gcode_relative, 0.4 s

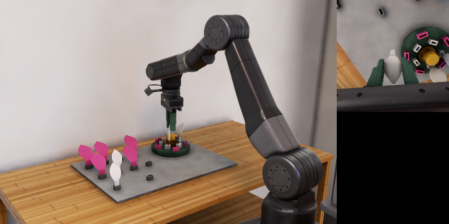R 648 51 954, -1 -2 -100, 99 -16 0, 31. Base. Camera -652 755 1430, 85 -45 -27, -47 -88 1

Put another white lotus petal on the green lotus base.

G91 G1 X41.0 Y-53.7 Z-13.6 A-0.7 B0.4 C-39.0 S27.8
